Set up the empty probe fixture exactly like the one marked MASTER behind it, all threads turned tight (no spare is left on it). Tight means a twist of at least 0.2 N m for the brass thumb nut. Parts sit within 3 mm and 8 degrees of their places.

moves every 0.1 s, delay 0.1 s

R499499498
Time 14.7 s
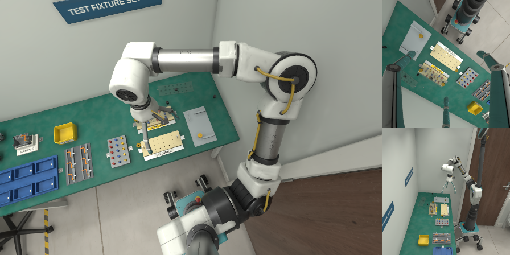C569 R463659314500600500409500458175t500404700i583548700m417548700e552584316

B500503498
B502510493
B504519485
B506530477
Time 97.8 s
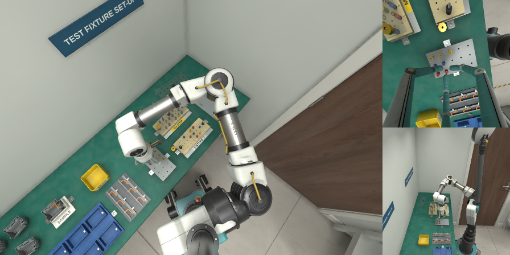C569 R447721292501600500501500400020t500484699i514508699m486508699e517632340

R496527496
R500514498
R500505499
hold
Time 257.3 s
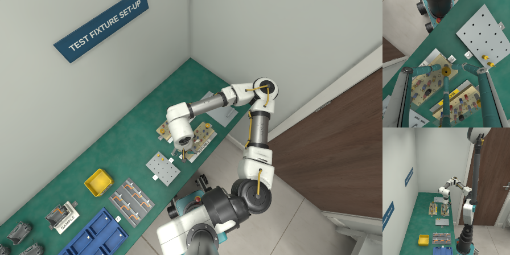C569 R490722306500600500403500524033t500477699i520512700m480511699e568651346

hold
hold
hold
hold
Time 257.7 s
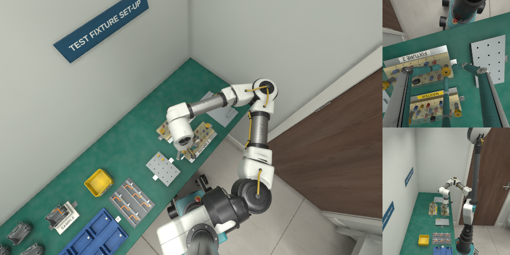C569 R490722306500600500400500492033t500477699i520512700m480511699e568651346

Rt500503500i497498500m502499500
Rt500505500i495497500m504498500
Rt500505500
Rt500505500i496497500m504498500
Rt500501500i499499499m499500500
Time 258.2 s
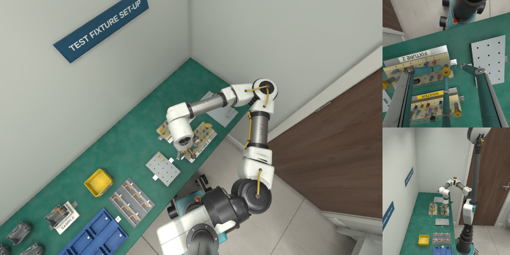C569 R490722306500600500400500492024t500481700i516509700m484510699e568651346

Rt500508497i489494496m509495497
Rt500513495i483490493m515491494
Rt500510496i487492495m511494496
R499498499501503500500t500511496i485491494m513493495
R499498499501522500500t500513496i482490493m516491494
R499498499501544500500t500516495i478488491m519489492e504497499
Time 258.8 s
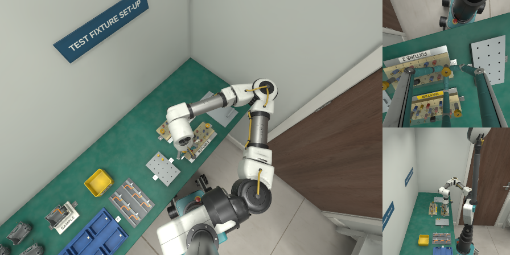C569 R490722306500600500400500494020t500483698i514508699m486508698e568651346

R499498499500562500500t500518493i474487489m522486490
R499498498500568500500t500515495i479491492m516488493
R499498498500570500500t500517494i476490490m519487491e504495499
R500498499500571500500t500514496i479492492m517488493
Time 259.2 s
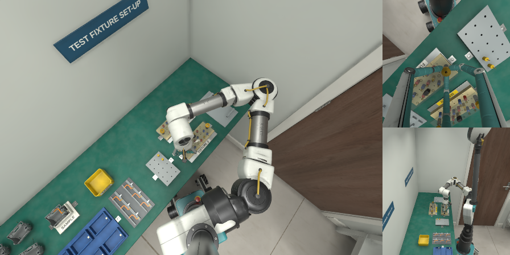C569 R489723306500600500418500558019t500484698i514507699m486508698e568650346

R500498499500571500500m517489493
R500498499500571500500i480491492
R500498499500571500500e504496498
R499498498501571500500
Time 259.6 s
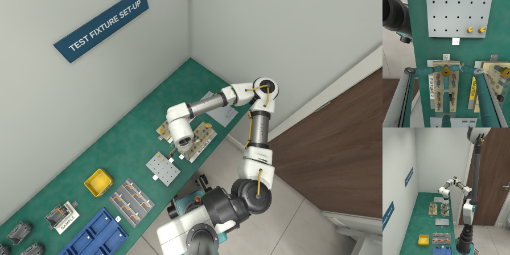C569 R490722306500600500487500599019t500484698i514507699m486508698e568649345

R499498498501571500500t500513496i481492493m516489494
R499498498500570500500e504496499
R500498499500570500500
R500498499500570500500t500511496i482492493m515489493
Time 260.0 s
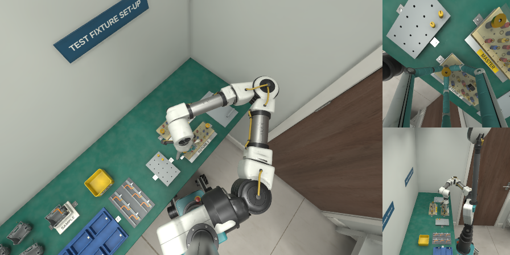C569 R490722306500600500563500577019t500484698i514508699m486509699e568647345

R500498498500571500500e504495498
R500498498500571500500i483493494
R500498498500571500500
R499498498500571500500t500512496i482492493m516489493
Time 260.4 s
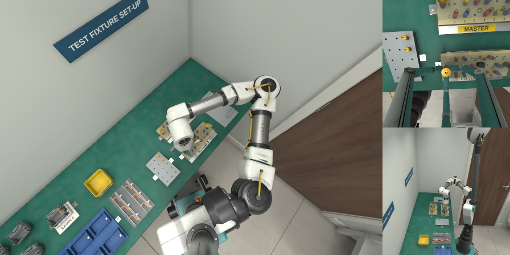C569 R490722306500600500600500507019t500484698i514508699m486508699e568645345

R499498498500571500500e505496499
R499498498501571500500
R499498498501570500500
R499498498500570500500t500515495i478490491m519487492e503494498
